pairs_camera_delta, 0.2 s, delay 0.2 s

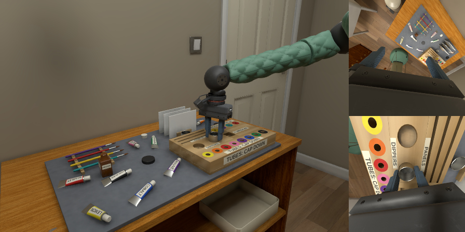R 146 71 824, 0 96 28, -78 -18 60, 39. L -312 -366 442, 3 95 31, 45 -29 84, 110. Camera 403, -3 -95 -31

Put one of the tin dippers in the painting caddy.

R: position x=-1 y=+3 z=-1 rotation rx=+1.8 ry=+0.5 rz=-1.7 grip=-10 | L: position x=+0 y=+0 z=+0
